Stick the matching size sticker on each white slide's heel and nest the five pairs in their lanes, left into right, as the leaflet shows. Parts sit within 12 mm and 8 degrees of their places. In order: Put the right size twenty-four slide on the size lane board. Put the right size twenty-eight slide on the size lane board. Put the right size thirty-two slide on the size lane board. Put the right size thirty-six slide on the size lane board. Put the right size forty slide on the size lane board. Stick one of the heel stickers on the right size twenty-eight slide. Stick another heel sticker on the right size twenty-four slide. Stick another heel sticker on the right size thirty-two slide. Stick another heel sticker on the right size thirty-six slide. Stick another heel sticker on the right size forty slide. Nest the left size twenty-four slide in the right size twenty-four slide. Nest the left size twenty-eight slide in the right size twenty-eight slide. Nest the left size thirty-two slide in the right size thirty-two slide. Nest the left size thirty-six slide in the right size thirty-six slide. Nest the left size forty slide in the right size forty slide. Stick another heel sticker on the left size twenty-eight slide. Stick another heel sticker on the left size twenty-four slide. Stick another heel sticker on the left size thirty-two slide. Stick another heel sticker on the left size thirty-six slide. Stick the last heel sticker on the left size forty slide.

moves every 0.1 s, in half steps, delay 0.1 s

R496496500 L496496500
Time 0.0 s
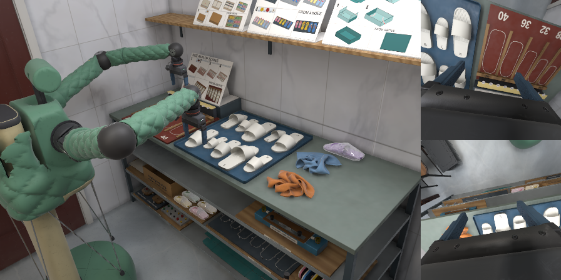C529 R468693601500600500431500572110e415625486 L441683749500600500431500572110e321644786

R496496500 B501498498
B502494494
B504487489
B507481484
B509475478
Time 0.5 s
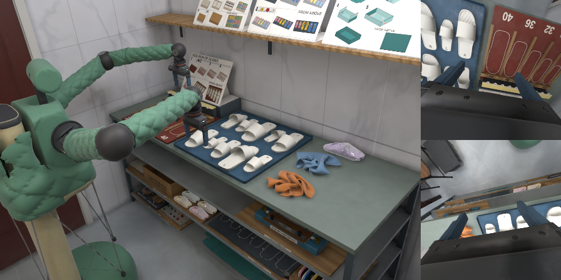C529 R472692593500600500433500575110e415625480 L450682742500600500433500574110e331644781

B510469472
B512464468
B514459464
B514455460
B515452457
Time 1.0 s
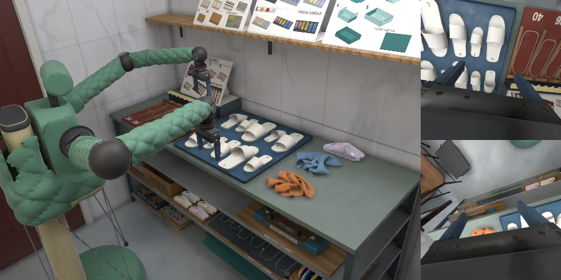C529 R487693558500600500443500582110e415625453 L484683709500600500443500582110e371644763

B516450456
B516448454
B516449455
B517448454
B516450456
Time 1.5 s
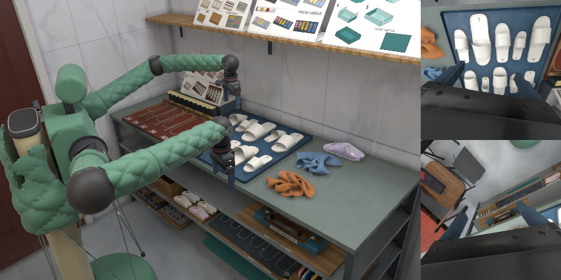C529 R499693509500600500458500591110e411625418 L521682658500600500458500591110e419643732

R496496502 B515452457
B514456461
B513458463
B512464468
B510469473
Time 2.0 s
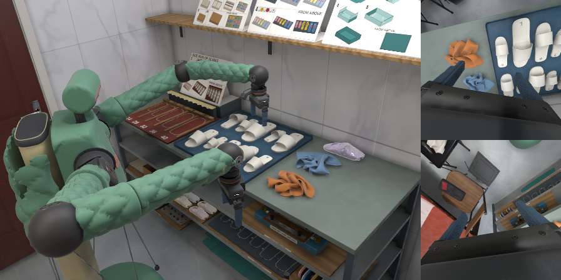C529 R502693466500600501472499596110e402624389 L546682610500600500472499596110e455644699

B509474477
B507481482
B504487488
B502493494
hold
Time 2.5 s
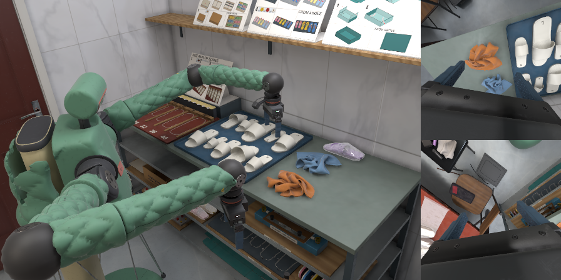C529 R502693449500600500478500597110e397624378 L554682591500600500477500597110e468644684

hold
hold
hold
hold
hold
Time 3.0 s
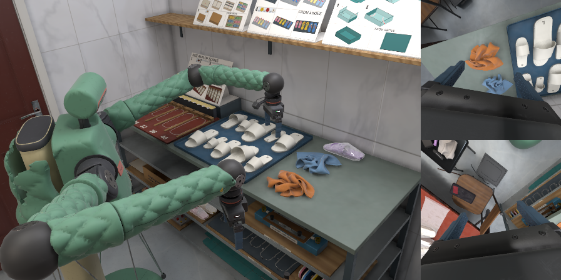C529 R502693449500600500478500597110e397625378 L554683590500600500477500597110e469644683

hold
hold
hold
hold
hold
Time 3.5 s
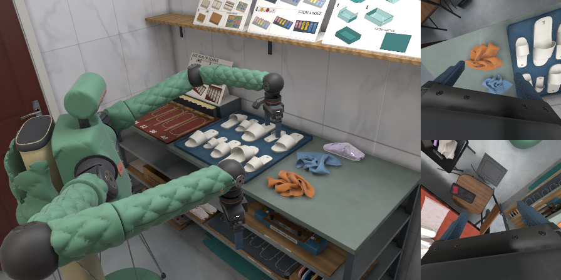C529 R501693449500600500478500597110e397625378 L554682591500600500477500597110e468644683

L502498502500500498500
L508500504500498494500
L514502505499496490500
L522504507499494488500
L529504510499492484500
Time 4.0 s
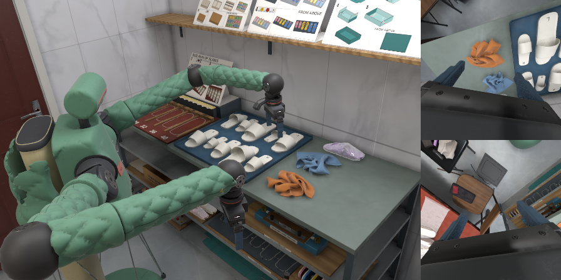C529 R502693449500600500478500597110e397625378 L558683591506600500475502597110e468644684

L537506512497492480500
L543506513497492478500
L549504515498492474500
L557500517496492470500
L563498520496492466500e502512502
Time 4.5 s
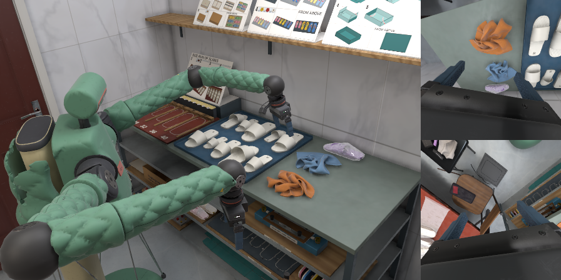C529 R502693449500600500478500597110e397625378 L571685595528596499469510594110e468647686

L565494522496492464500e500510504
L567488524494494460500e502516506
L569484524495494458500e500518508
L569478522495498456500e502518506
L569472522495500454500e500518508
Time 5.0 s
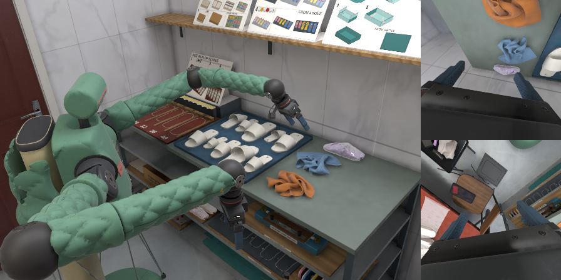C529 R502693449500600500478500597110e397625378 L590683601561579498470526592110e466649690

L563468520495504454500e499524510
L557464515495508454500e499524510
L551458511495512452500e497522512
L544454509497516450500e497522512
L532456502499520452500e497524512
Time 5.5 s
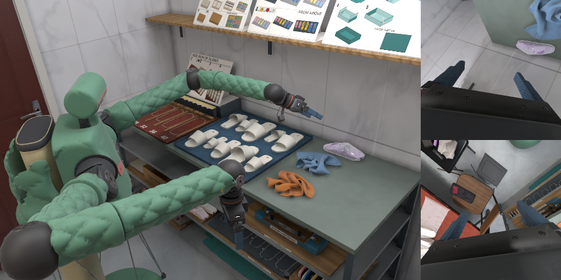C529 R502693449500600500478500597110e397625378 L605675604586550490489537592110e464652694

L520458493499526454500e497524512
L509464489503530458500e497524512
L497472484506534460500e495526514
L487478479508538462500e497526512
L477486477514540465500e495524512
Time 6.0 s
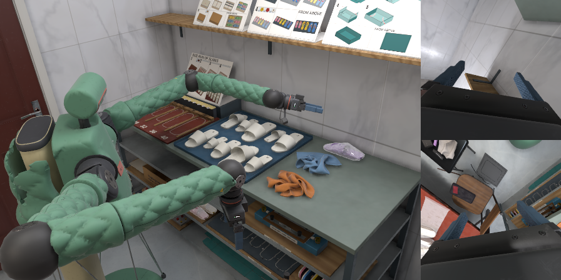C529 R502693449500600500478500597110e397625378 L609666601593515466528531591110e461656700

L469492478522542467500e495526512
L465498482528544468500e497528510
L463504490536544466500
L460514500544542467500
L459520510550542467500e498522508
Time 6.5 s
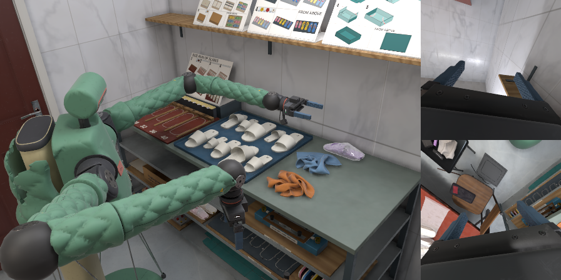C529 R502693449500600500478500597110e397625378 L601667596575503434566494575110e457661706

L463526522554540467500
L466540536556538467500e498518506
L467550544556536471500e500522504
L471560556558536475500e498520504
L472562568559534480500e498518504
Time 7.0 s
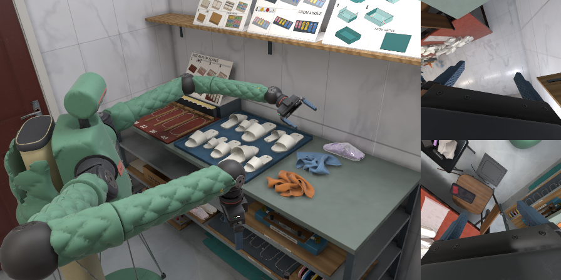C529 R502693449500600500478500597110e397625378 L591680605549528417577441525110e453665712

L473566581559530484500e500520504
L475570589559528487500e500514502
L476568597556526493500e502516500
L478564601552524497500e504518498
L477562611552522499500e502514500
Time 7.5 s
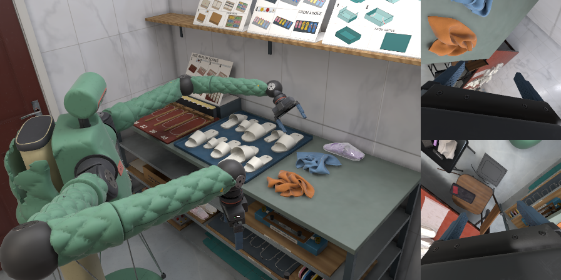C529 R502693449500600500478500597110e397625378 L586697627534562430570434475110e450667715

L475554613550520503500e500510500
L475544613548518507500e504510496
L473540609544514509500e504508496
L474534607542512509500e506512496
L474526605539512510500e502508496
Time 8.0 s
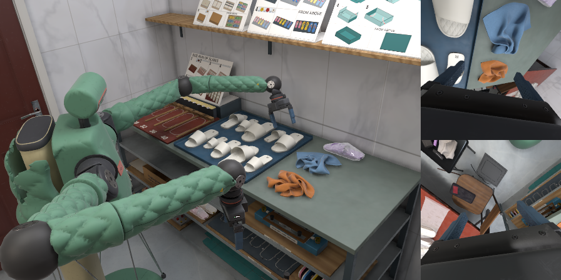C529 R502693449500600500478500597110e397625378 L579712658520589459565456438110e447669718

L474518595533510512500e504504494
L475514587529506512500e506510494
L475510577527504512500e508508492
L476508569523504509500e508512494
L478502563521504509500e508510492
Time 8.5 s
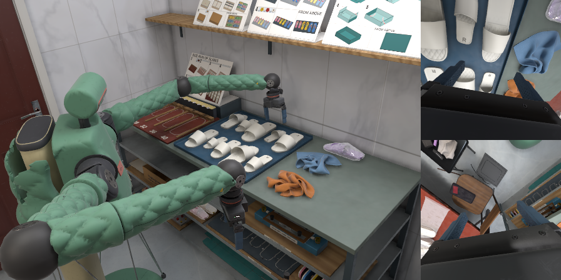C529 R502693449500600500478500597110e397625378 L572717684507599488563486424110e445672720

L481500551517502509500e511502491
L484500539514502507500e511506491
L486496531510502505500e513502491
L489500521506500504500e509506490
L493496514504500502500e513504489
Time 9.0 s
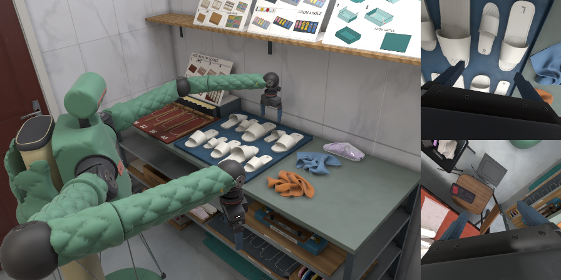C529 R502693449500600500478500597110e397625378 L568717694500600499563499422110e444671721

Le513508489
hold
hold
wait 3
L496494502
hold
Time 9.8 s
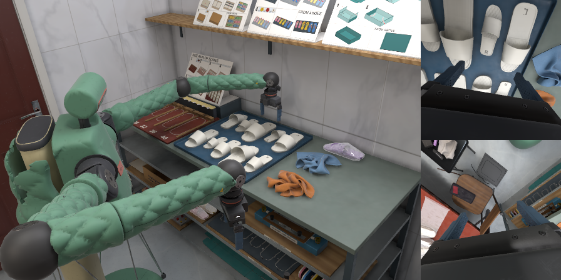C529 R502693449500600500478500597110e397625378 L568717695500600500562500422110e444672721

hold
L496496500
hold
L498498502500500500468
L507502512
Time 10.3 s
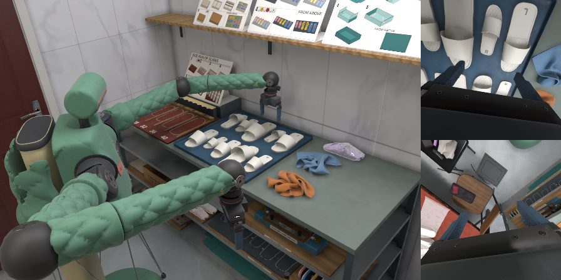C529 R502693449500600500478500597110e397625378 L568717695500600500562500422110e444672721

L522508529
L539520550
L552534565
L550556561500502500500
L536576542
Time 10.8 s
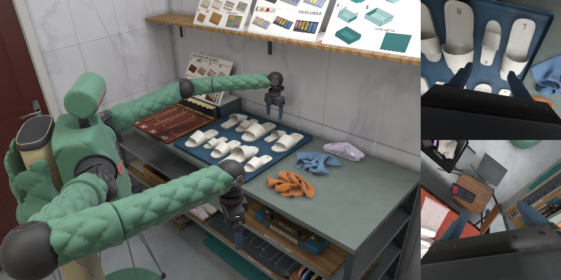C529 R502693449500600500478500597110e397625378 L578723706499600500562500422078e452675713

L517576525
L503562512
L498534504
L496512502500500498500
hold
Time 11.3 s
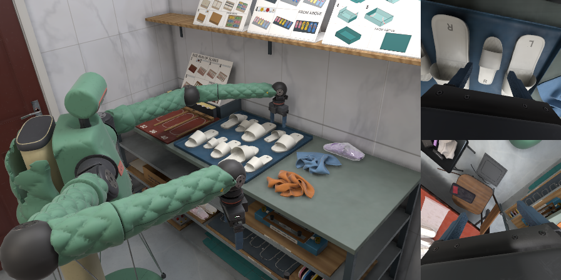C529 R501693450500600500478500597110e397625378 L582739711499600500562500421078e454681711

hold
hold
hold
L498522500
L498544500
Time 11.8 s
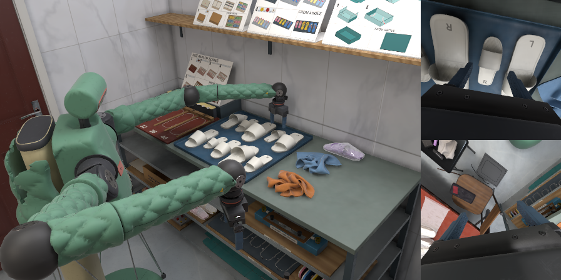C529 R502693449500600500478500597110e397625378 L582739711500600500562500421078e454681711

L498552502
L498546502
L496542500
L496534500
L496520502
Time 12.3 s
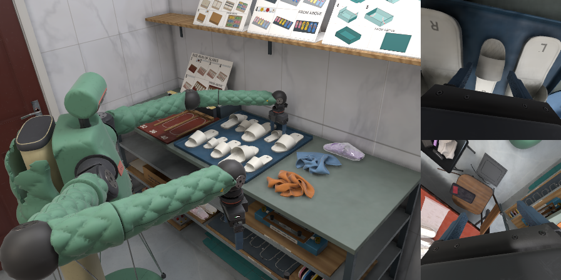C529 R502693449500600500478500597110e397625378 L582752711500600500562500421078e455688710

hold
hold
L498496500500500500496
hold
L498498500500500500496
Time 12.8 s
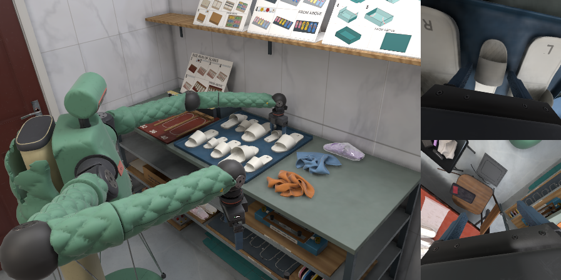C529 R502693449500600500478500597110e397625378 L582755711500600500562500421074e455689709

L498498502500500500496
L498496502500500500496
L496496500500500500496
L496498500500500498496
L496498502500500498496
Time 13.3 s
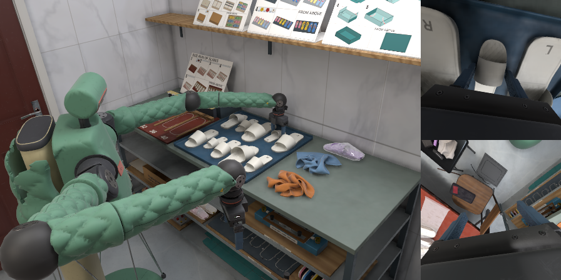C529 R502693449500600500478500597110e397625378 L582755711499600500562500421066e455689709

L498498502500500500496
hold
L498496500498500500496
L496496500498500500505
L496498502
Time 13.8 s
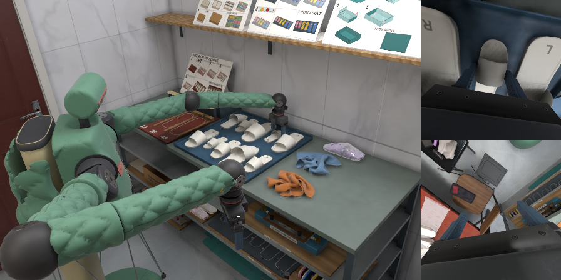C529 R502693449500600500478500597110e397625378 L582755711500600500562500421062e455689709

hold
hold
L498466500
L498430500
L494396502
L488380505
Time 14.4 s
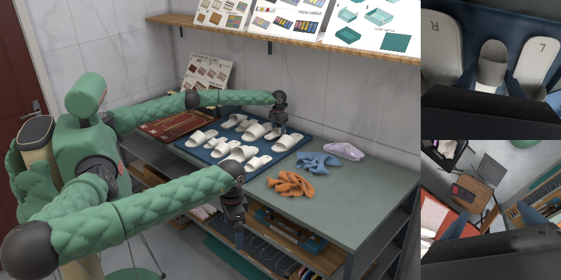C529 R502693449500600500478500597110e397625378 L582746711500600500562500421062e454683711

L461388520500498500500
L428410534
L399444550
L384478557e405494578
L376496561
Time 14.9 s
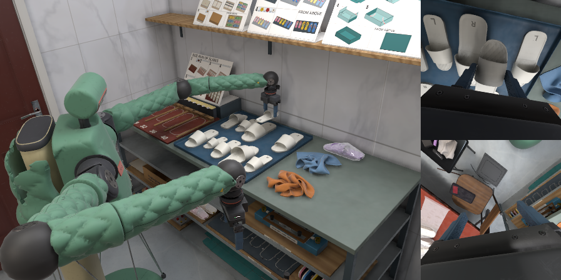C529 R501693450500600500477500597110e397624378 L565723719501600500562500422062e434675729

L378500557498498502500
L376502557
L380500557
L380500563
L380500567500498502500
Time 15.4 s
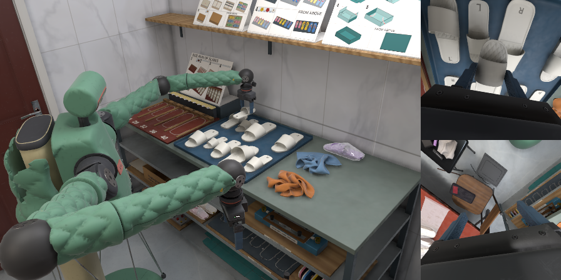C529 R501693449500600500478500597110e397624378 L532723734501600500563500422062e402676746

L382500569
L388500571
L391500576
L393498580500498500500
L397498582
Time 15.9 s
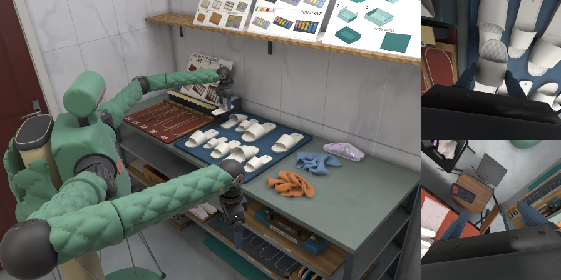C529 R501693450500600500478500597110e398624378 L504723751500600500564500423062e377677753

L397498586
L399498586
L399496586500498500500
L401496582
L399496586
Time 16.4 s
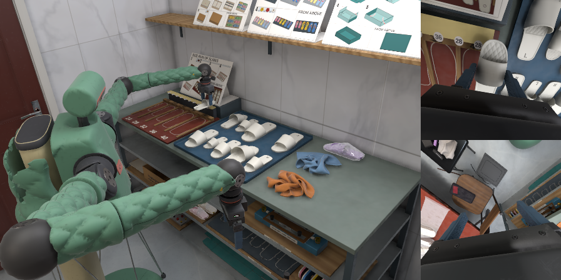C529 R501692450500600500478500597110e398624378 L474723777500600500565500424062e347677755

L399496586
L401496584500498502500
L401496584e446506493
L401498584e448506491
L403496584e452504493
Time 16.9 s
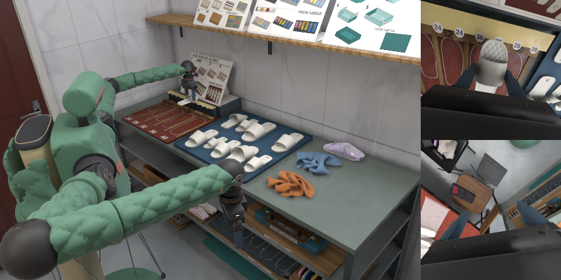C529 R501693450500600500478500597110e398626378 L446723801500600499566499425062e328677753

L399494588502498500500e456502491
Re510506499 L403496582e462504492
L403496582e468502494
L399496586500498500500e474500494
L401498582e480500495
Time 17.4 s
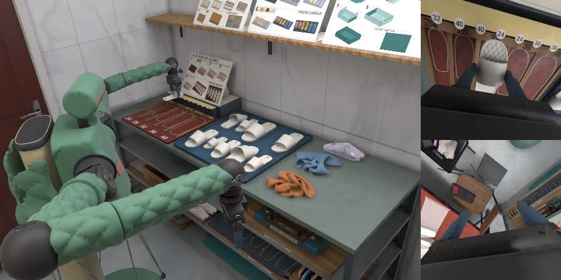C529 R501692450500600500478500597110e398626378 L421723822500600499566500425062e318678750

L399496586e484500495
L403500582e494500498
L413520573502498500500e500500500
L428542560e504502502
L452566539e506502504
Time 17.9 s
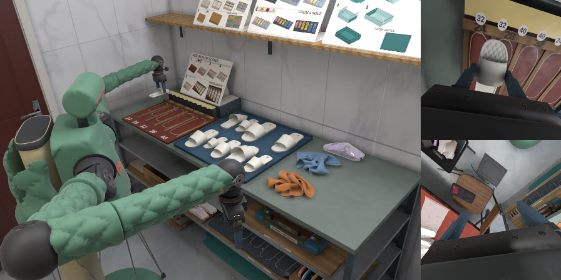C529 R501692450500600500478500597110e398626378 L393727846500600499567499426062e314678749

L477580519e508502504
L492574504e510502503
L496558498e508504502
L498530496e508502502
Le508500502
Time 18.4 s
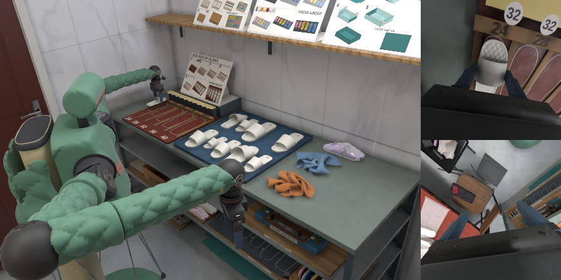C529 R501693450500600500478500597110e398626378 L388745851500600499567500426062e314678749

hold
hold
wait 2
L500496498
L502494496
hold
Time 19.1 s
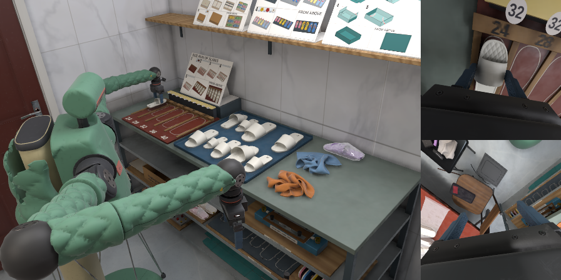C529 R501692450500600500478500597110e398626378 L388746850500600500567500426062e314678749

hold
hold
L500508498
L500522498
L500526500
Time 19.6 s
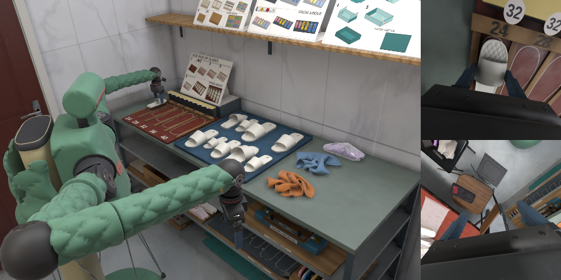C529 R501692450500600500478500597110e398626378 L389748850500600500567500426062e315678749

L500524500
L500512498
L500500498500500500510
L498494498500500500509
hold
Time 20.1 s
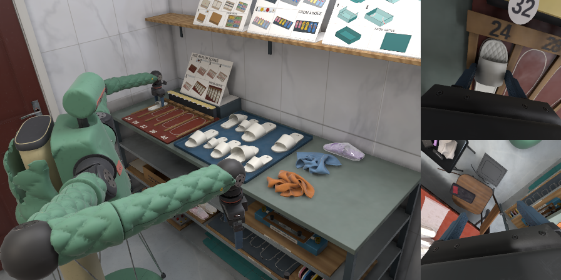C529 R501692450500600500478500597110e398626378 L389753851500600499567500426062e316678750

hold
hold
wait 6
L496496498
hold
hold
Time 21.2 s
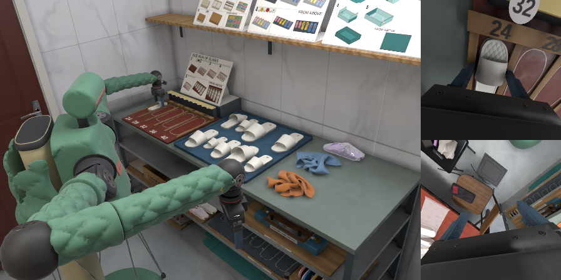C529 R501692450500600500478500597110e398626378 L389753851500600499567500426071e316678750

hold
L500462498
L500426498
L502394492500502500500e494500500
L509380483500506500516e496500500
L529396454500518500500e490498497
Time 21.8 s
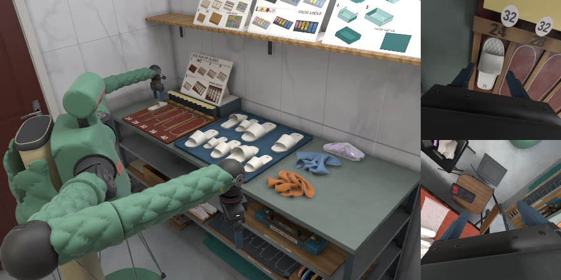C529 R501693450500600500478500597110e398626378 L390736850500600500566500425071e313678749

L551424423500532500500e484498495
L566458400500542500500e482502495
L573484388500546500500e488502497
L575496386500548500500e494500500
L577498382498550500500e502500502
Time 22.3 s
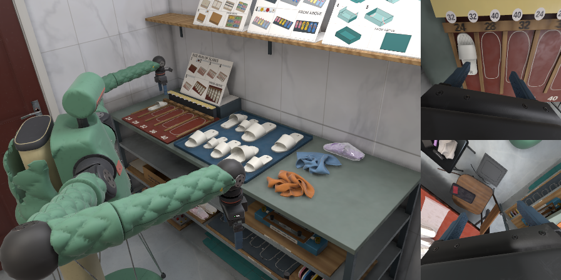C529 R501693450500600500478500597110e398626378 L406722827500600501538501407087e308678747

L577498382498548500500e512500505
L577498380498548500500e518502507
L575498384498548500500e526500508
L575500386498548500500e531498510
L575500384498548500500e539498512
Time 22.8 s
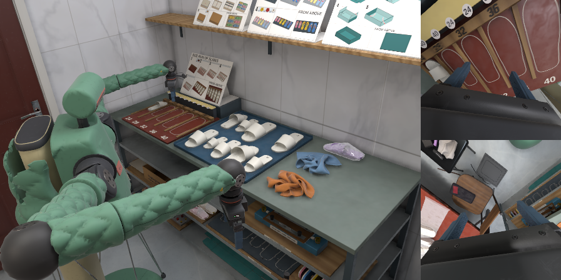C529 R501692450500600500478500597110e398626378 L427722796500600501493501400087e312678748

L575498384498548500500e545500513
L577498382498548500500
L577498382498548500500
L573498386498546500500
L575496386498548500500
